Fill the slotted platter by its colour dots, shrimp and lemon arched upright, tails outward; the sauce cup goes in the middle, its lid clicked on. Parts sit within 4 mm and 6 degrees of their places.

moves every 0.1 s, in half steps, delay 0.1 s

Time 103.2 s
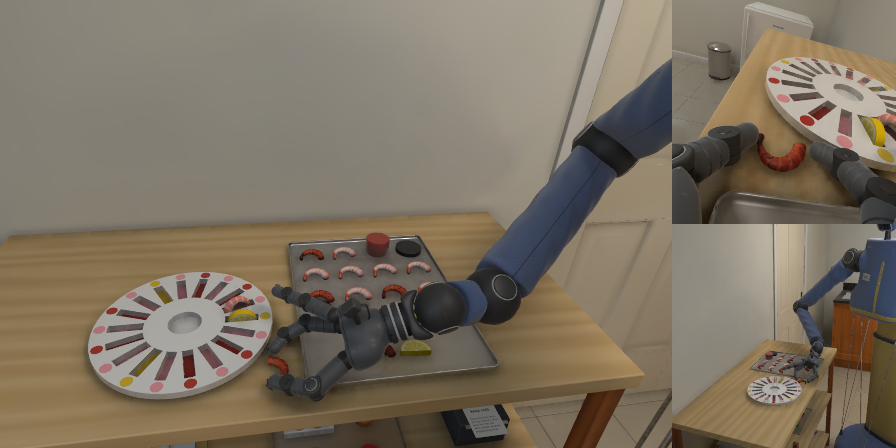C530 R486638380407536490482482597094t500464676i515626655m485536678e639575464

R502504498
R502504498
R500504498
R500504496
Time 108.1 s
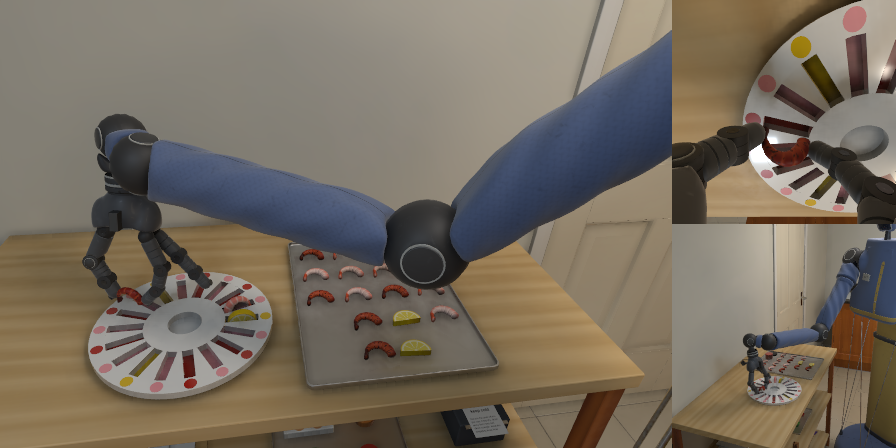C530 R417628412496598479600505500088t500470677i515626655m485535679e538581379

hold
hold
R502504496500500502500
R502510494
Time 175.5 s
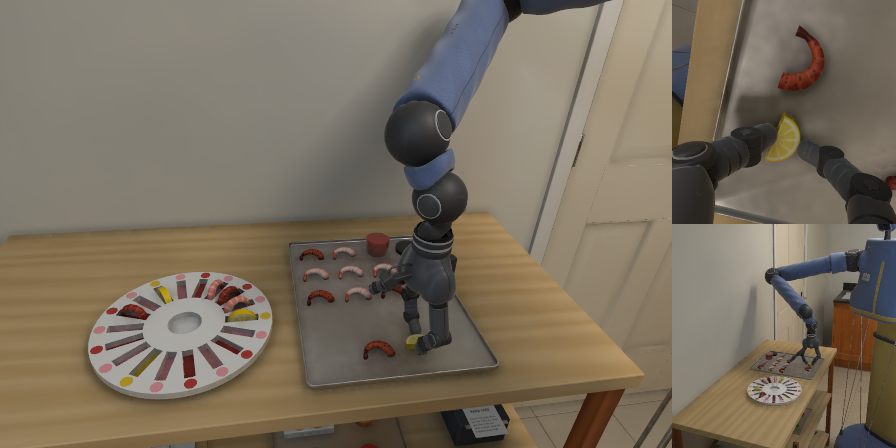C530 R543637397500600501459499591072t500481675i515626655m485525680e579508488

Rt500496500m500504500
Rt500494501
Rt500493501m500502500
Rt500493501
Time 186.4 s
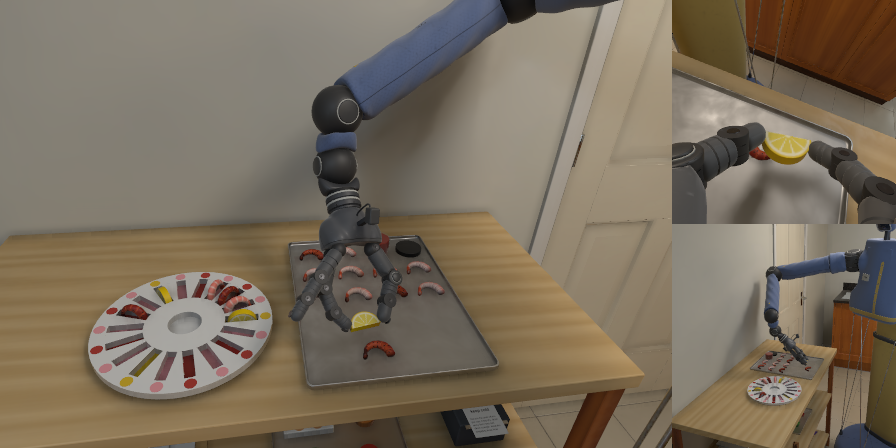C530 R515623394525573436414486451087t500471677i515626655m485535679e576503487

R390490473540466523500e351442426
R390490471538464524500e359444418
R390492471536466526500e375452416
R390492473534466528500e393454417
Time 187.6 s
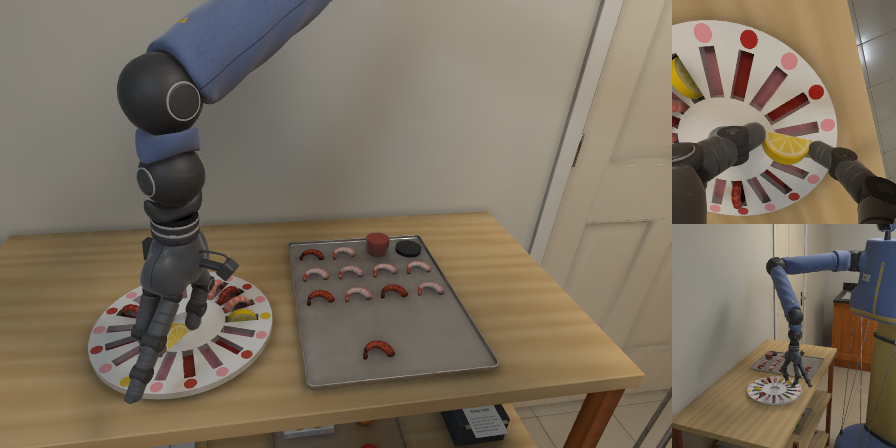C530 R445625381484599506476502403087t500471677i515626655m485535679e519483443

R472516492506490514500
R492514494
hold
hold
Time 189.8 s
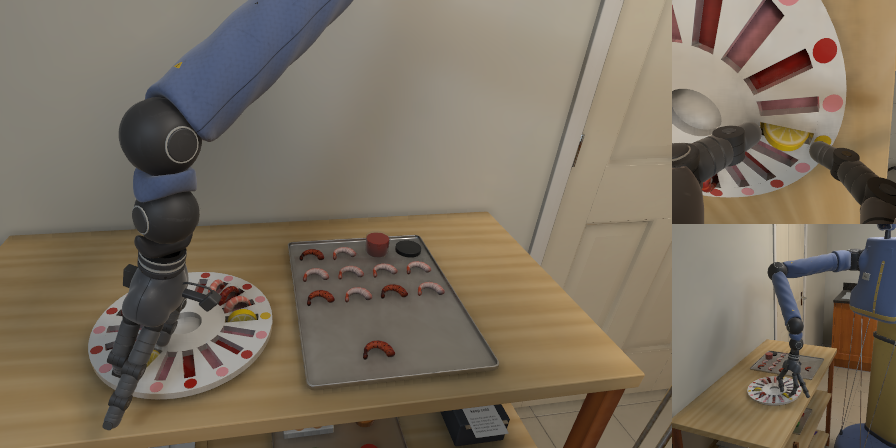C530 R437634381474596507482502402094t500466677i515626655m485537678e519489441

Rt500497500m500499500
Rt500499499
Rt500501499
Rt500502499
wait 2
R506484498500502498500
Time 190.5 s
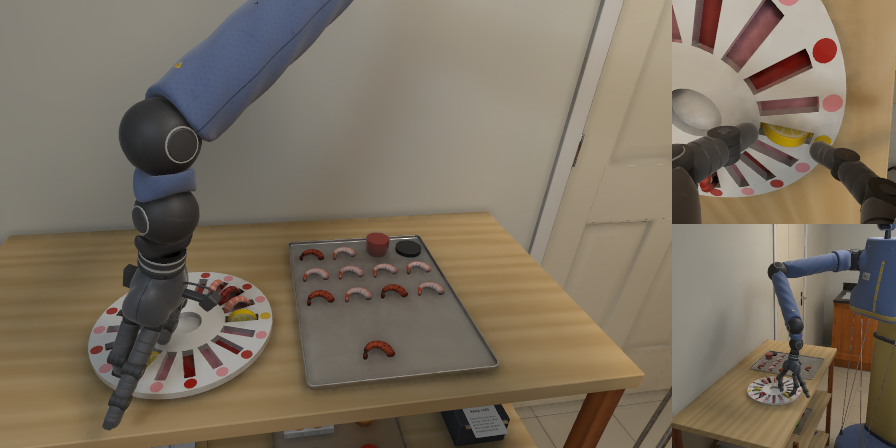C530 R437634381474596507482502402095t500464676i515626655m485537678e519489441

R514468500498504494500
R536454504494512484500e508472514
R564452507488522474500e516478524
R588458511480530464500e528492538
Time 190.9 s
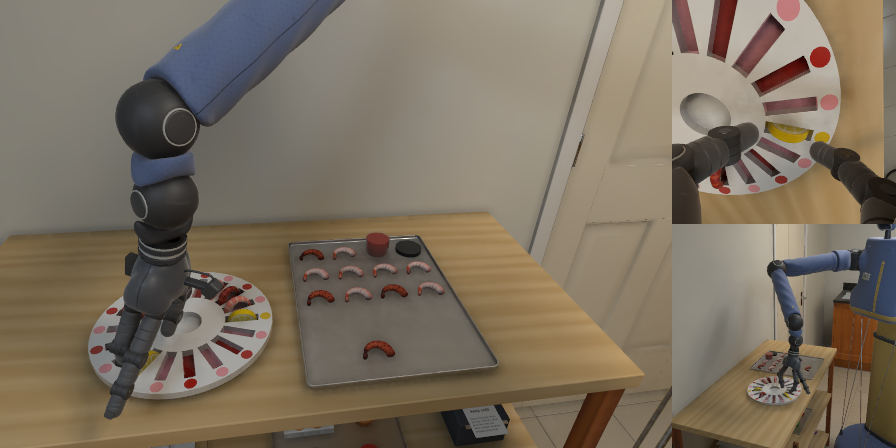C530 R441628381480598506478501402095t500465675i515626655m485537678e520485443

R604470517475536456500e537508548
R612484519471540454500e547526557
R614496519469540456500e563544567
R616498519465538458500e579550575
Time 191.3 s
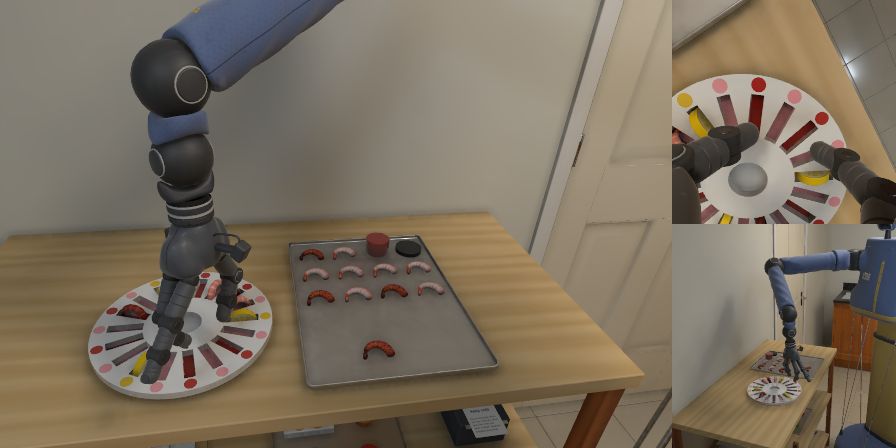C530 R465622385511599487450494413095t500465675i515626655m485537678e533487459

R618502519461538459500e597560581
R620502522456540461500e615566585
R620504520454540465500e629572584
R618506519452540471500e641574580
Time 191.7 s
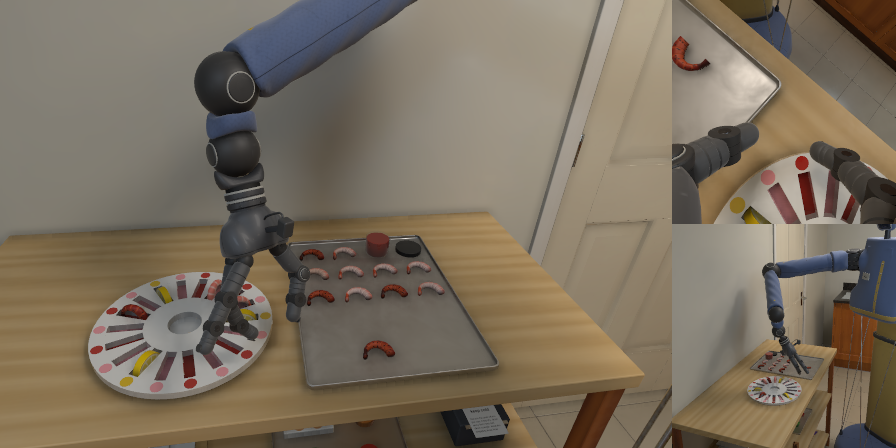C530 R488622388526587458428489431095t500465675i515626655m485537678e550496472

R616512519452538475500
R616522519452536477500
R612532517452536481500
R590538513460530487500
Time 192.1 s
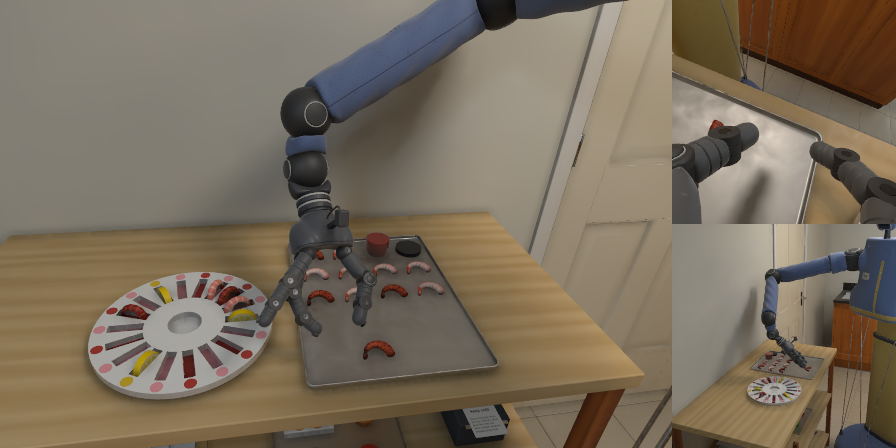C530 R515625392522559422409485462095t500465675i515626655m485537678e591515490

R566542511470522492500
R534534502484512496500
R514524498494506498500e508514498
R502510496e494504498
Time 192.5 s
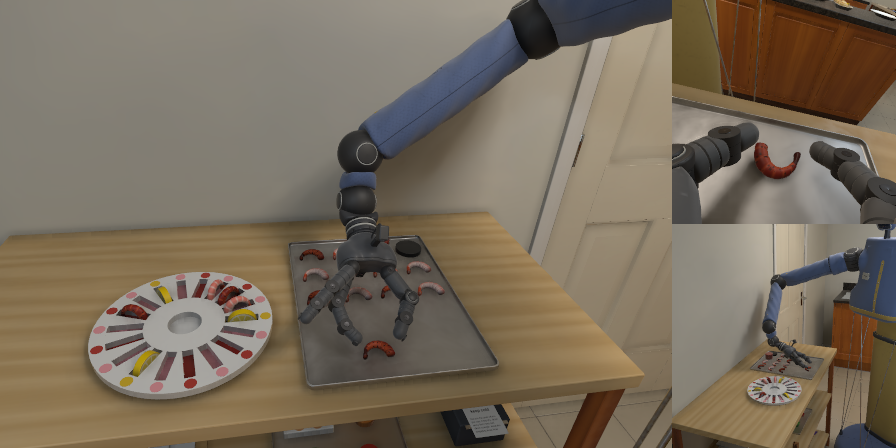C530 R526632393513543411404484478095t500465675i515626655m485537678e602523491

hold
R502498498500500500500
hold
R502498498
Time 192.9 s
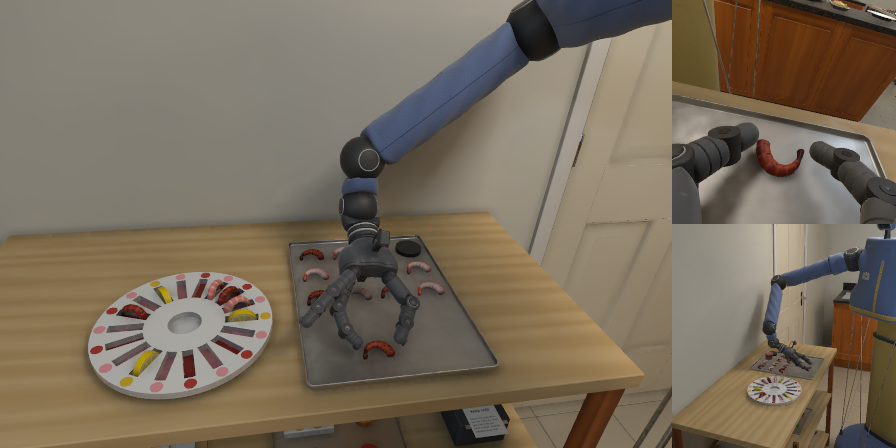C530 R527633394513542410404484478095t500465675i515626655m485537678e602523490

R502502498
R500506498
R500510496
R500510496
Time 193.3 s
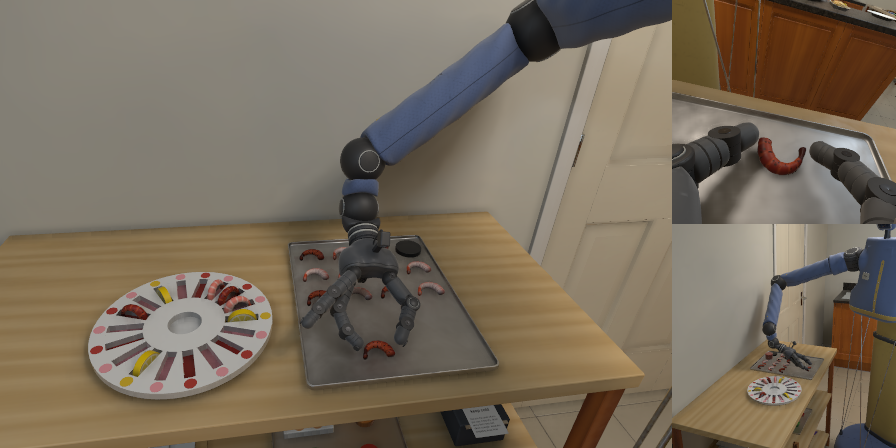C530 R527634394513542410404484478095t500465675i515626655m485537678e602524490

R502508498
R502508500
R500508500
R500506498500502500500
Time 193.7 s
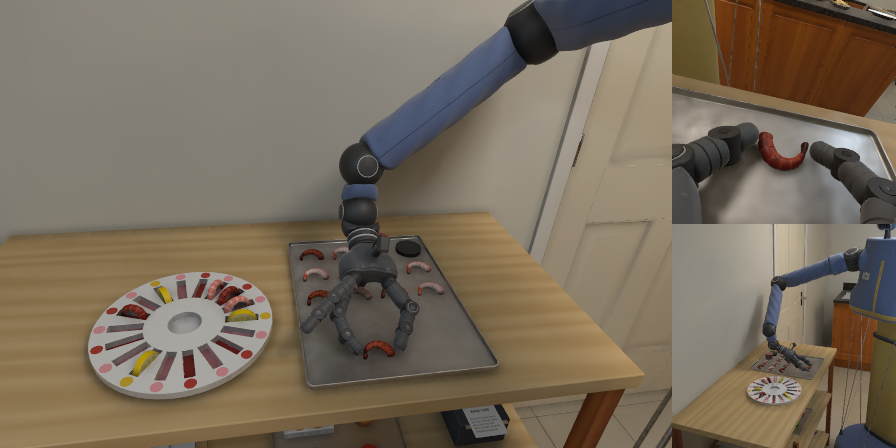C530 R527637394513542410404484478095t500465675i515626655m485537678e601525489

hold
R502500498
hold
hold
Rt500504500m500502500
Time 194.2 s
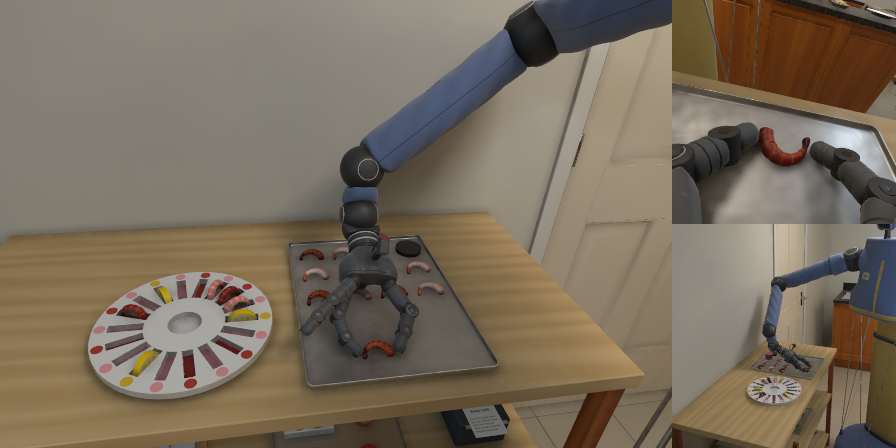C530 R527638394512542410404484479095t500465675i515626655m485537678e601526489

Rt500505500m500496500
Rt500505501m500497501
Rt500505500
Rt500506500m500496501
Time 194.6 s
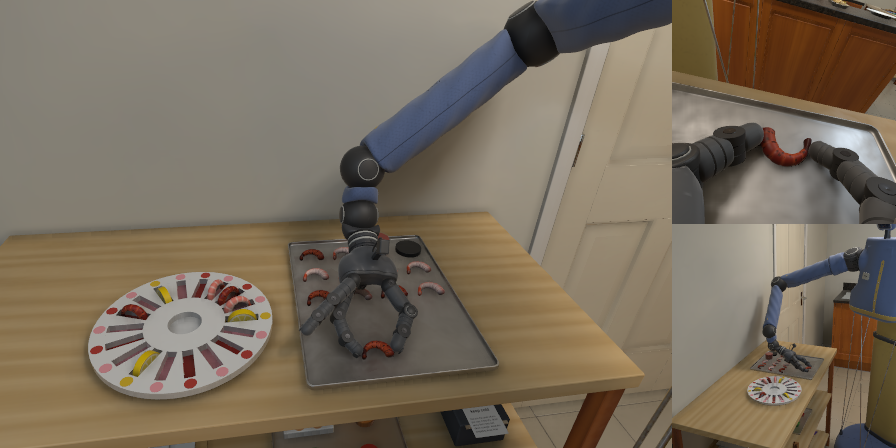C530 R527638394512542410404484479089t500470676i515626655m485536679e602526489

Rt500507499m500495500
Rt500508498m500493499
Rt500509498
hold
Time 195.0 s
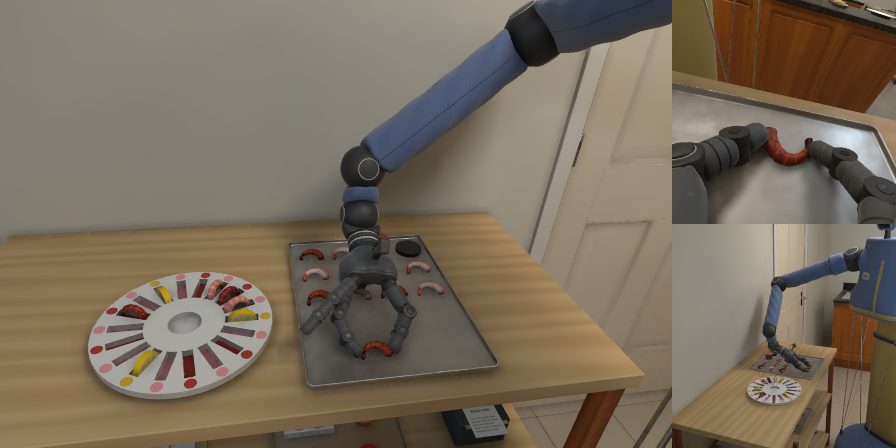C530 R527638394512542410404484479085t500474676i515626655m485536679e602526489

Rt500508498
R500498496t500508498
Rt500508498
Rt500508498
R502494496t500508498m500493499
R500488498502498500500
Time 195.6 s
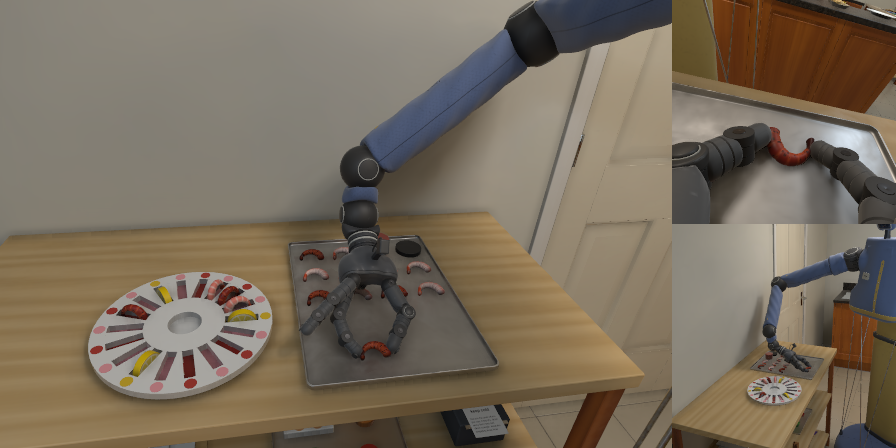C530 R527638394512542410404484479083t500477676i515626655m485537679e602526489

R492474500504490502500
R484460502506478502500
R472458502510464504500
R462464504514452506500
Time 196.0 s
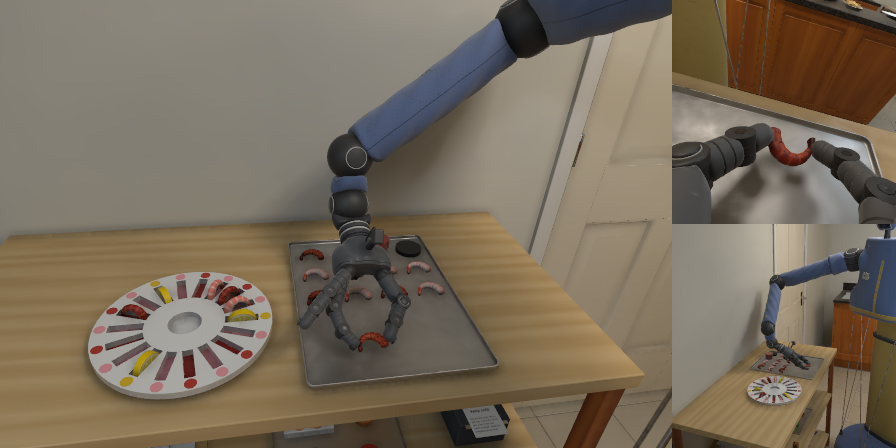C530 R524631395524546415408483465082t500478676i515626655m485538680e589519488

R458468505516444508500
R458472505516442508500
R460478505516442510500
R462480506516442512500
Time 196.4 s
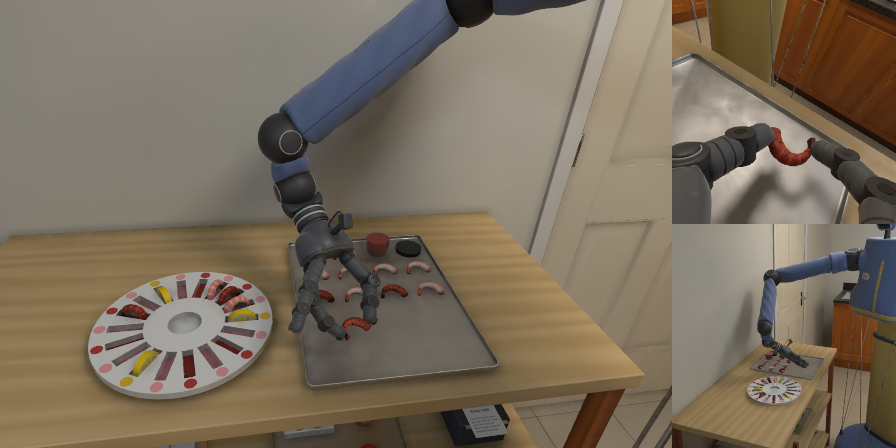C530 R515626397551557436431483430082t500478676i515626655m485539680e556504475

R462480506514442512500
R460482507512438514500
R456486507512434516500
R454488505512430520500
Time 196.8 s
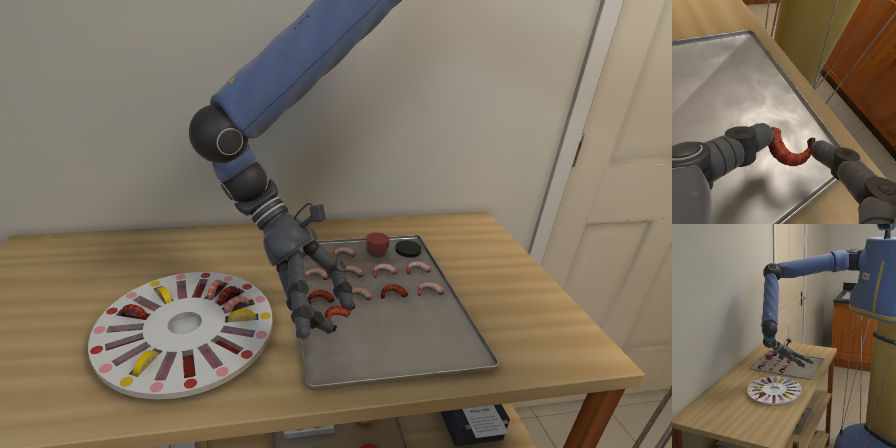C530 R507623401566568467470484406082t500478676i515626655m485539680e529490454

R448490507508420524500e404430379
R442490511504408528500e415424383
R438492513500400532500e439424405
R438494515494396532500e467434442
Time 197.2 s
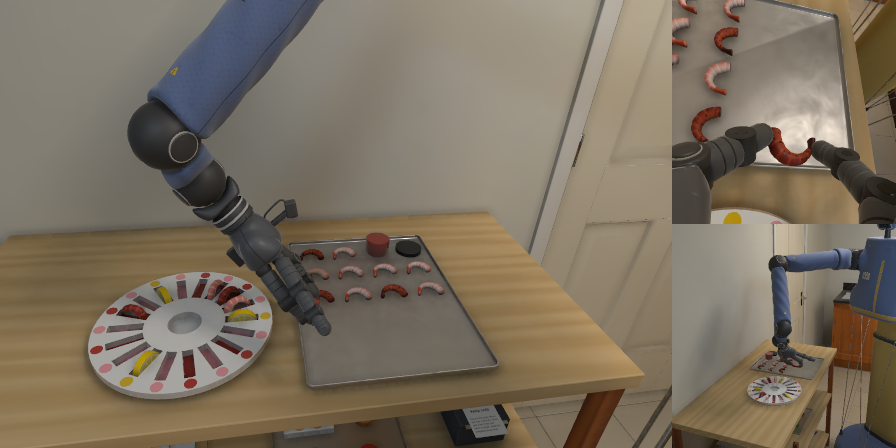C530 R496623404561579504525485404082t500478676i515626655m485539680e515478437

R438490519486396530500e490438476
R438492521482396528500e512456514
R438494523476398524500
R436494523472398518500
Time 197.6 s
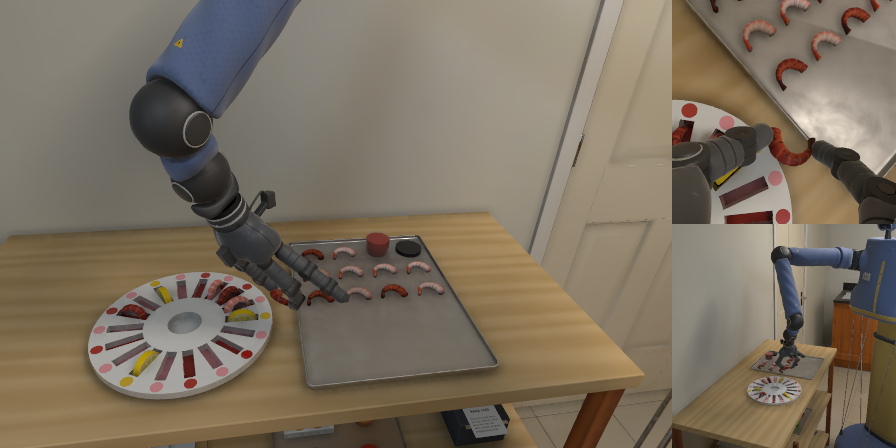C530 R482622409529591529586488451082t500478676i515626655m485539680e513465432

R440494521472404512500
R444492519472412510500e537464546
R446494519472416504500e532474538
R444492519474416500500e524482528
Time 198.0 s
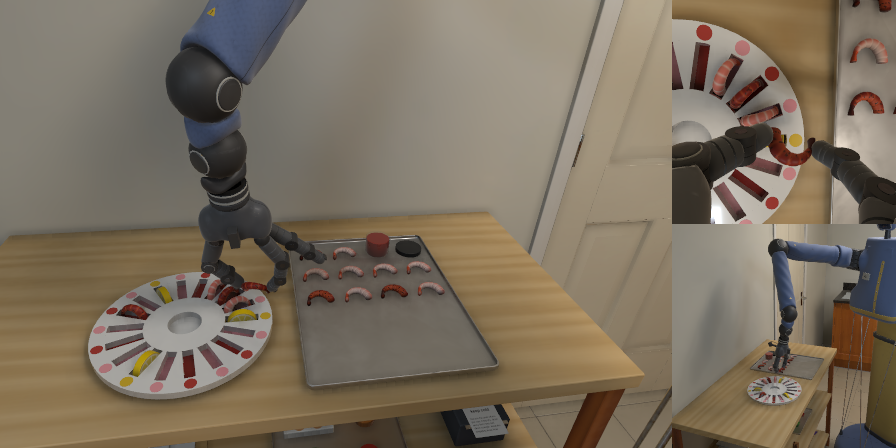C530 R466621415503598518596492528082t500478676i515626655m485539680e521454441

R446496519474420496500e514490516
R446498519476422490500e498502498
R446502519478422488500e486518486
R446506517480422486500e476538478
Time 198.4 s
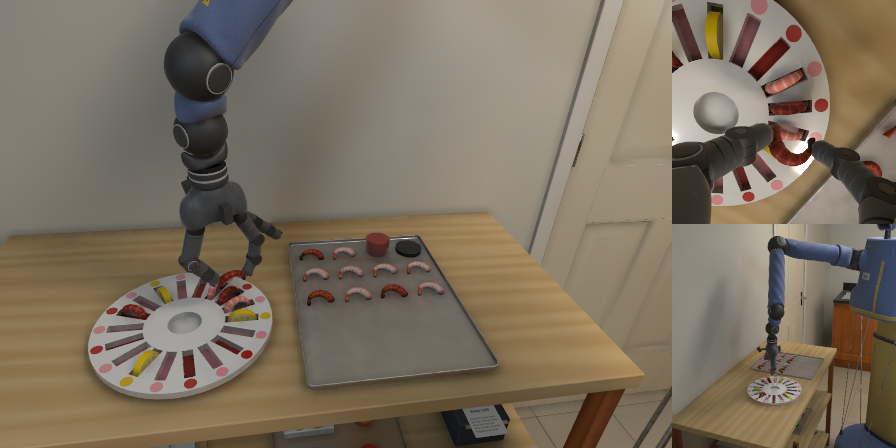C530 R456621419504600504569495573082t500478676i515626655m485539680e522452442

R448510517484424484500e466554466
R450512513488428482500e457568449
R454514513492432482500e453576437
R456514511494436482500e451586427
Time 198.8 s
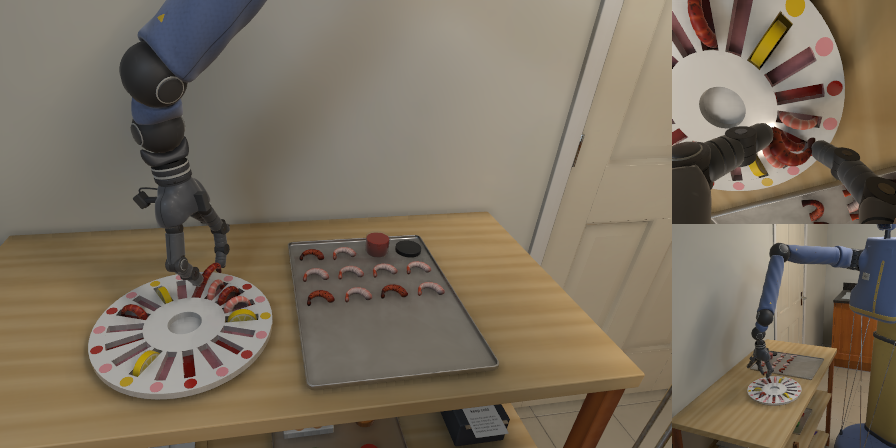C530 R445624423517599498519499598082t500478676i515626655m485539680e515461435

R462514508496444484500e455588425
R472512504498458488500e465580436
R486510502500474494500e477556456
R496504500e486534470
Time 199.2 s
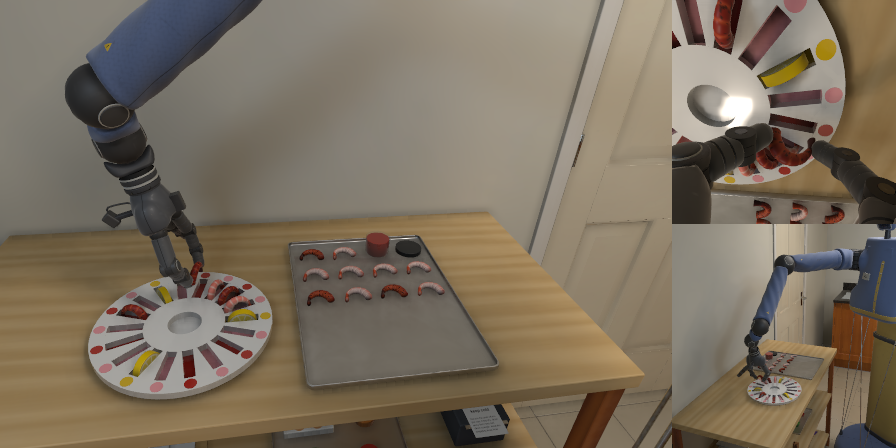C530 R437628426528596502481503598082t500478676i515626655m485539680e506477420

Re492522482
R502498498502500500500
hold
R502494498502500500500
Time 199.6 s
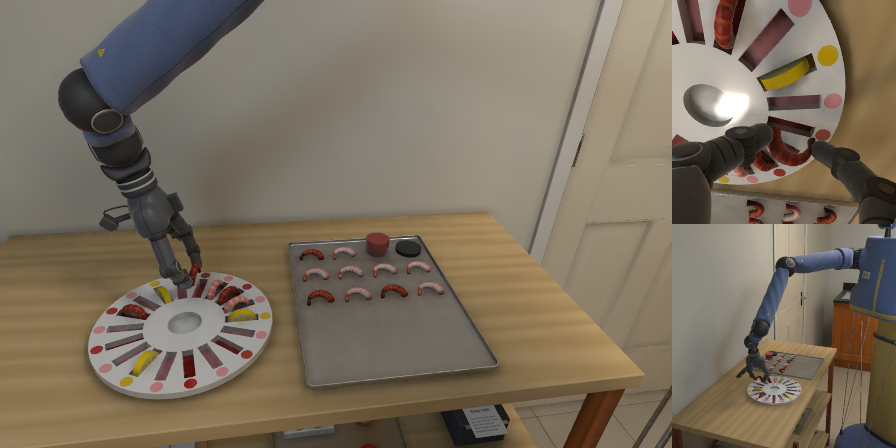C530 R437628425528596503480503598082t500478676i515626655m485539680e506478419

R506502498
R508512498
R510520498
R510520500500500498500
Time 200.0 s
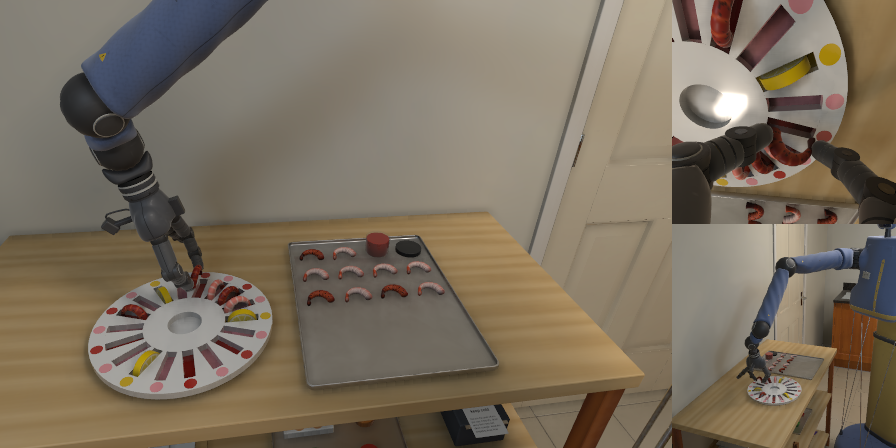C530 R438630426528596504480502598082t500478676i515626655m485539680e506479419

R510514500
R506504498
R502498498500500502500
hold
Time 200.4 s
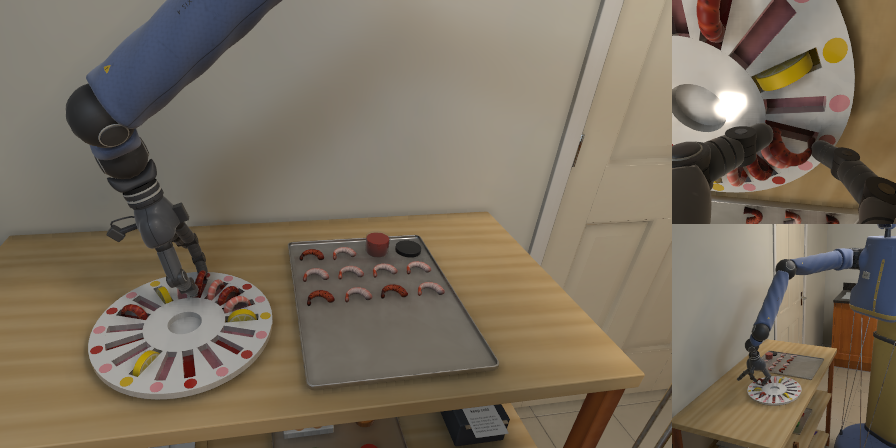C530 R439633426529596504480502598082t500478676i515626655m485539680e506482419

hold
hold
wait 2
R504500498
R504502498
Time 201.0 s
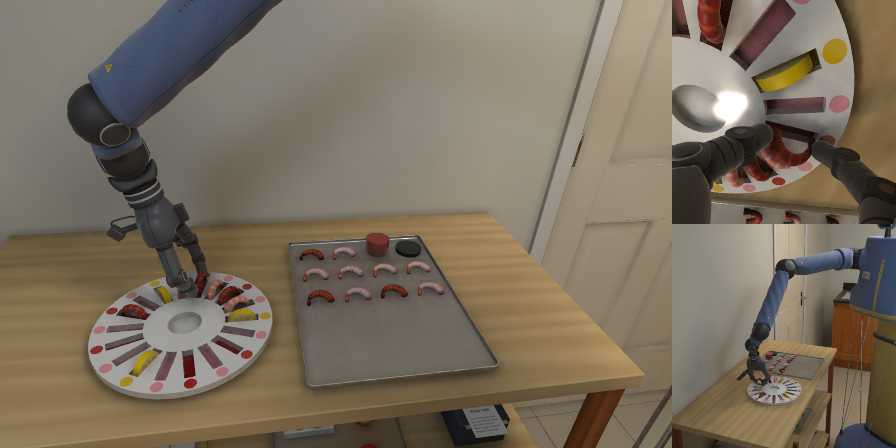C530 R439633426528596503480502598082t500478676i515626655m485539680e506482420

hold
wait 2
R502496496
R500496494
hold
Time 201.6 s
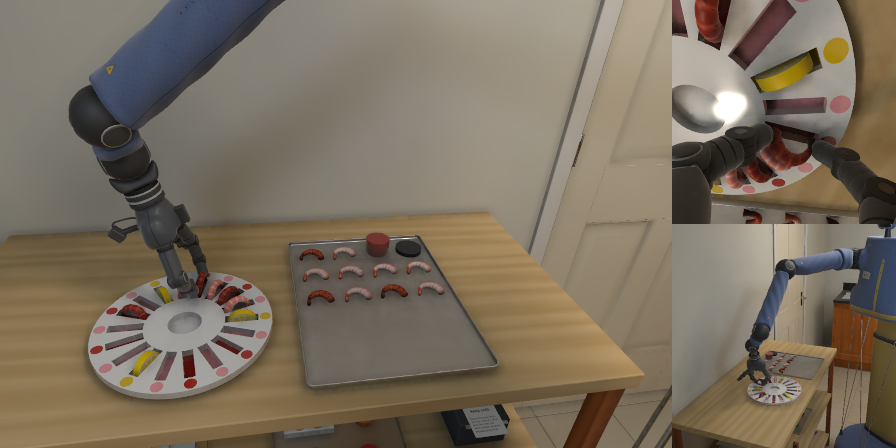C530 R439634426528596503480502598082t500478676i515626655m485539680e506482420

hold
hold
Rt500496499m500504500
Rt500497499m500506500
Rt500497499m500506500
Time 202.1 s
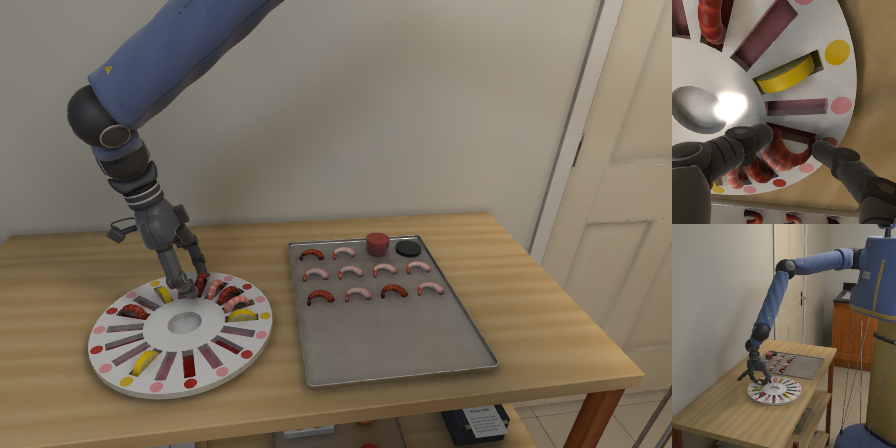C530 R439634426528596503480502598083t500477676i515626655m485539680e506482419

Rt500494500m500502500
Rt500493501m500499499
Rt500492501m500499499
Rt500493501
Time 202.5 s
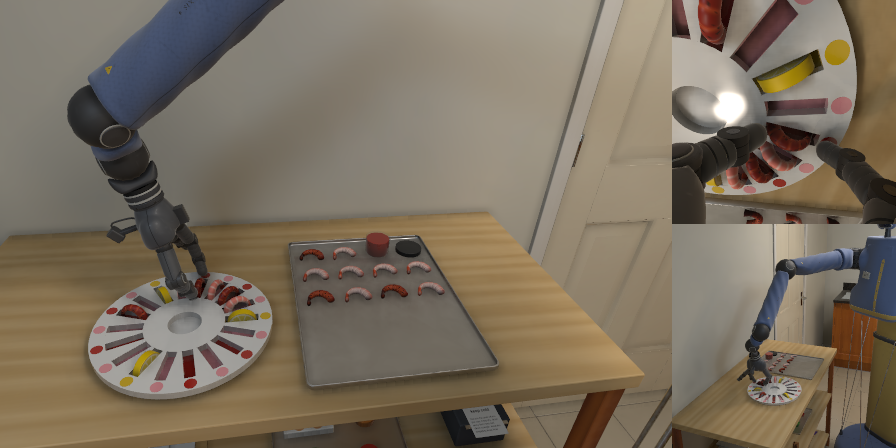C530 R439634426528596503480502598092t500471675i515626655m485543680e506482419

Rm500500499
Rt500498500
hold
Rt500500499
hold
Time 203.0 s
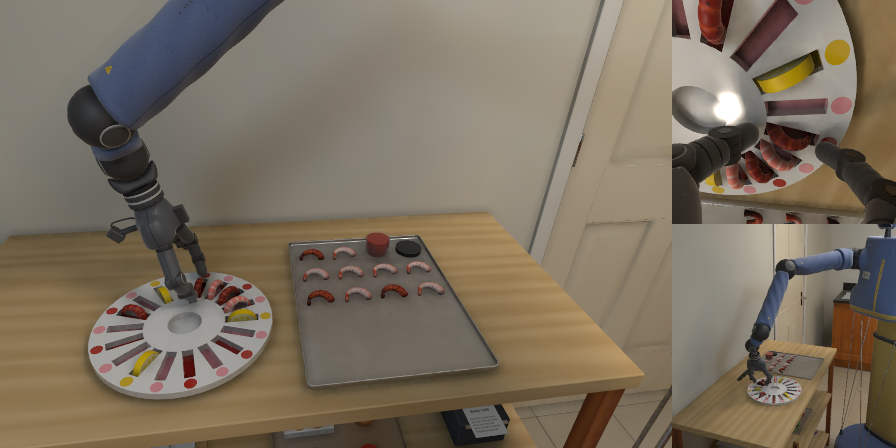C530 R439634426528596503480502598097t500465676i515626655m485542678e506482419

R504494498t500486501i500466521m500506500
R506484500500504500500i500452523e504514506
R510472502500514500500e514510524
R528462512500536502500t500492500i500478505e531498562
R544456521500560504500i500486501
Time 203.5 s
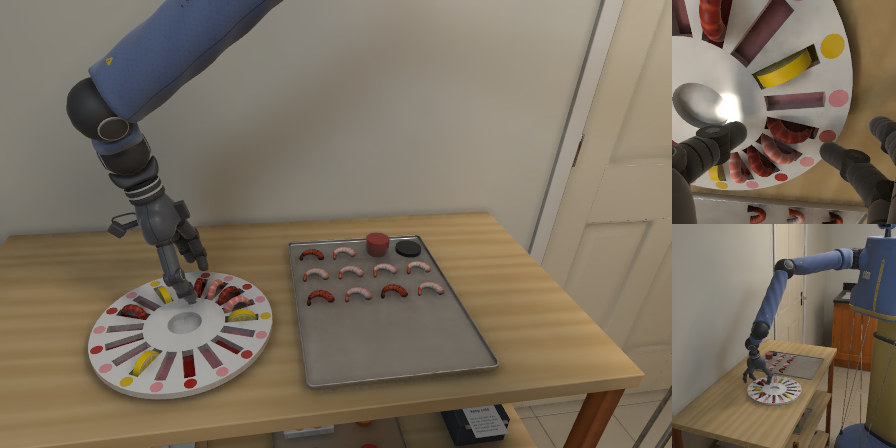C530 R441630426528596501488502599091t500451677i515582678m485548678e510480428

R554462529500574504500t500497500i500488500
R558474527500578504500t500501500i500488500
R558482525500580502500t500503500i500488500
R556484525502580502500i500488500
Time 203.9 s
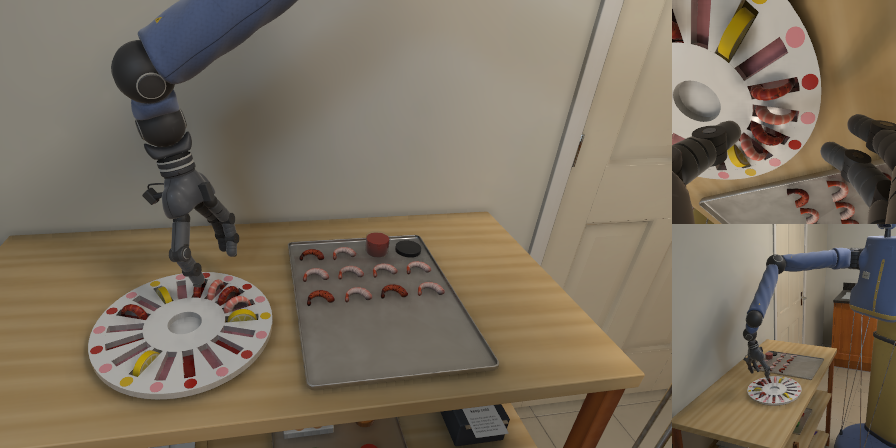C530 R452623432521597489541502591087t500448677i515567678m485548678e528479454

R558486525502582502500i500488500
R562486527502586504500i500488500
R566490529504590502500t500502500i500500501m500499500
R568492529504594502500t500501500i500499500m500501500
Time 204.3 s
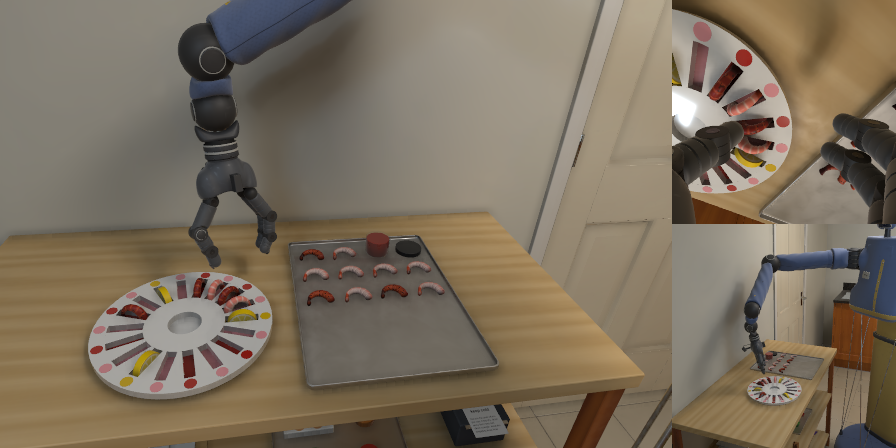C530 R464621438509598481587502550078t500450677i515552678m485548678e553483476

R568494529504598500500i500499500m500499500e617528569
R568494529504598500500t500504500i500494500m500497500e609524557
R568494527506598498500t500499500i500497500m500501500e601522547
R568494527504596496500t500499500i500496500m500501500e590522537
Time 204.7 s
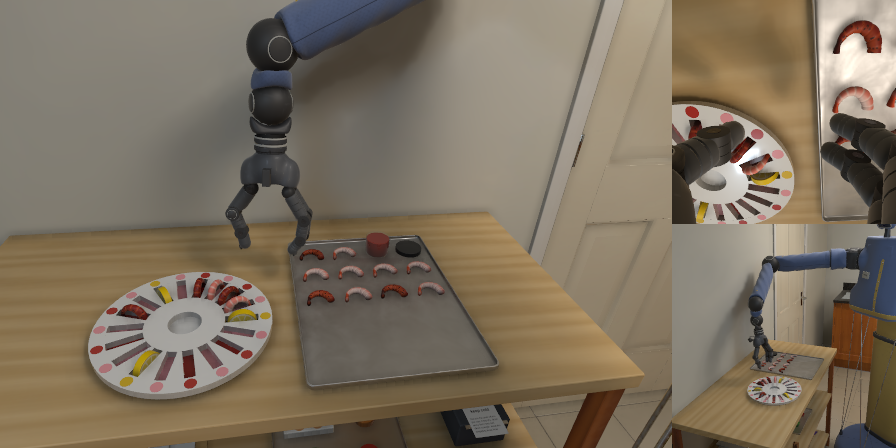C530 R477620444496598483599502488076t500451677i515552678m485547678e573487487

R564492527504596496500e584518531
R564494527504594496500e572516523
R564496527502592494500e564514519
R564494527502594494500e556512515
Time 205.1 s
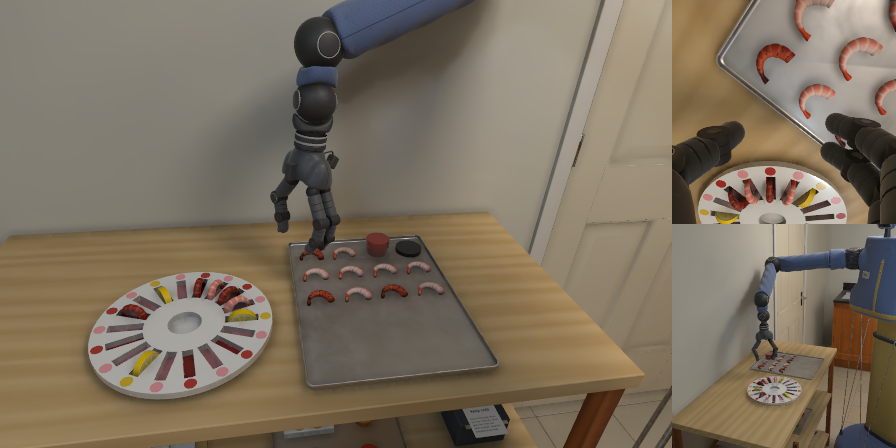C530 R492619452489599493560501420075t500451677i515548678m485548678e595491495

R566496527502594492500e550510513
R562494527500592494500e548508511
R560494527500592494500e540498509
R562498527498594492500e536494508
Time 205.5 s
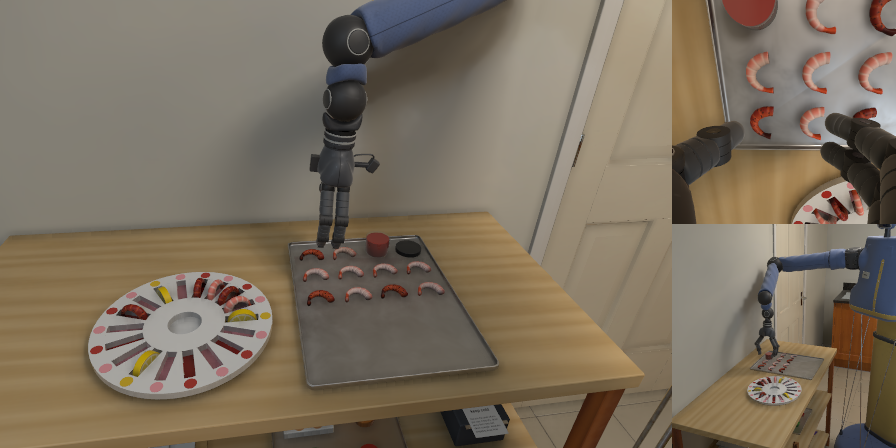C530 R506619458491600501494500400075t500451677i515548678m485548678e606492498

R566500529496596492500e542498509
R568504531496600494500e554508509
R568508533496602494500e556512507
R566514531494598496500e558508507
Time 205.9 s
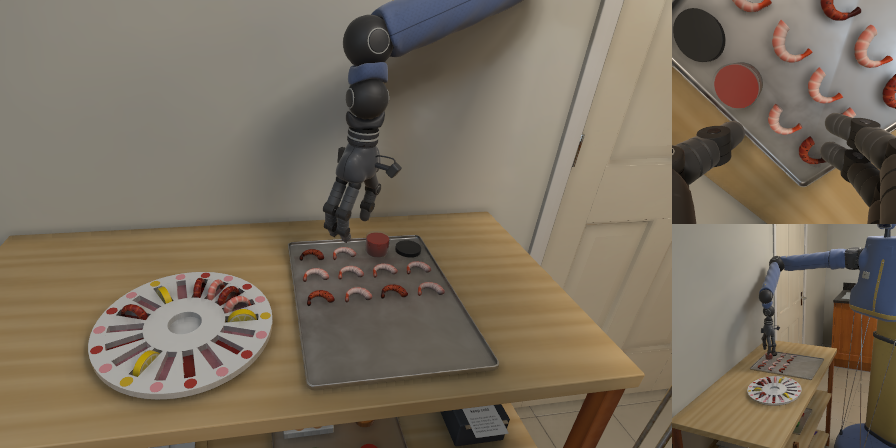C530 R521620465497600503429500430075t500451677i515548678m485548678e617492500

R558516525494586498500
R544516519496564498500
R524514510498538498500
R510508500500516498500
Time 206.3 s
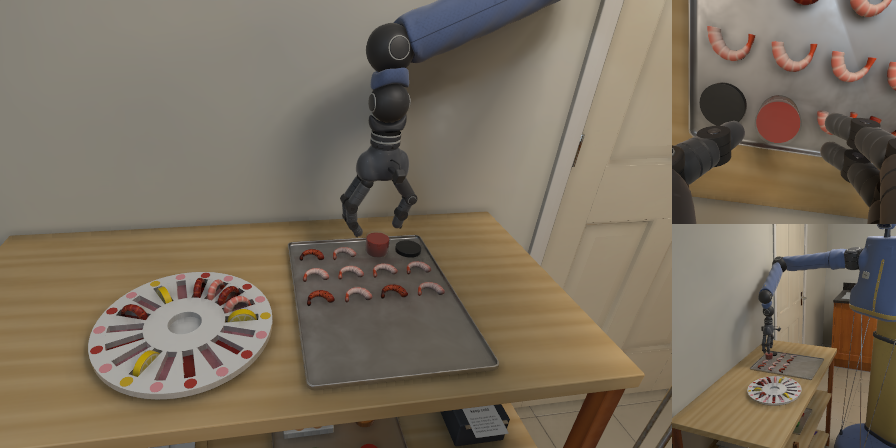C530 R531623470499600500403499476075t500451677i515548678m485548678e625494500

R504502498
hold
hold
hold
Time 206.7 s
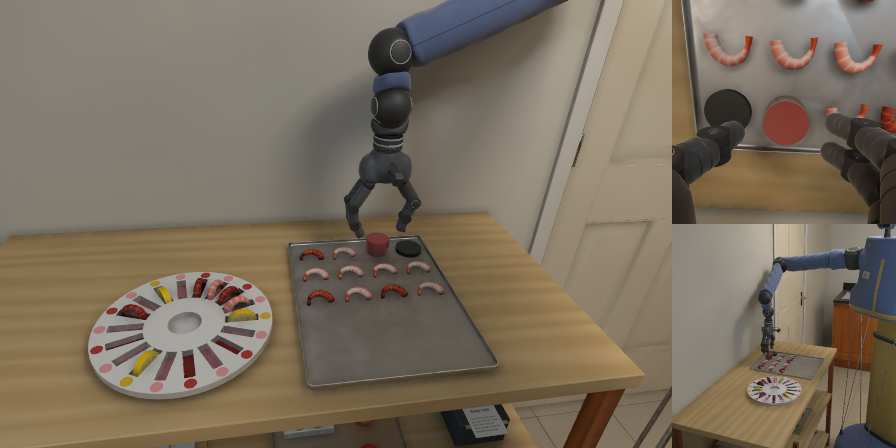C530 R532625471500600500401500483075t500451677i515548678m485548678e625494500

R500504496
R500512496
R500524498
R500530498
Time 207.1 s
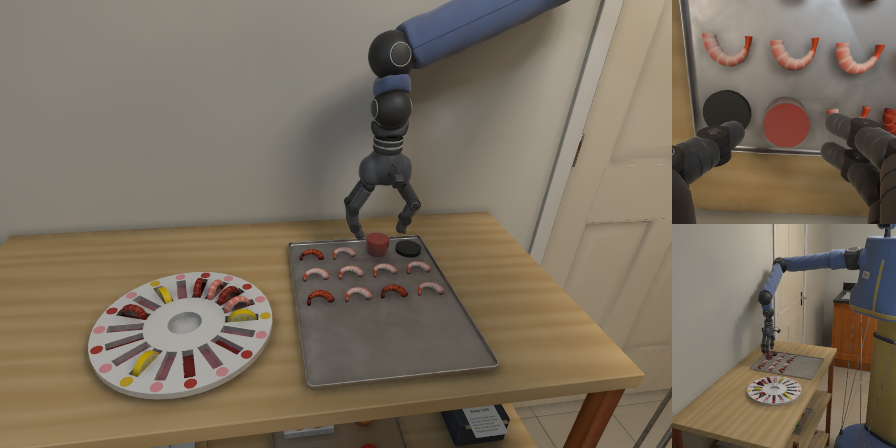C530 R532626471500600500401500483075t500451677i515548678m485548678e625495500

R500528496
R500518496
R502506498500502502500
hold
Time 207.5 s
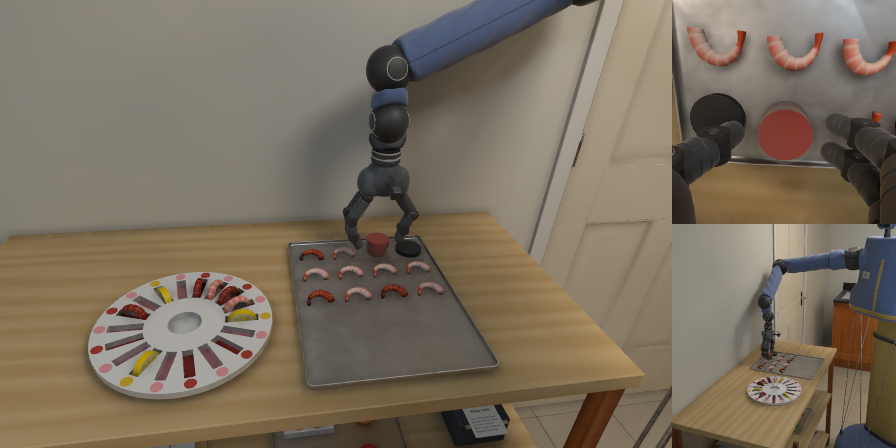C530 R532633471500600500401500483075t500451677i515548678m485548678e623498500

hold
hold
Rt500504500i500496500m500496500
Rt500512500i500488500m500488500
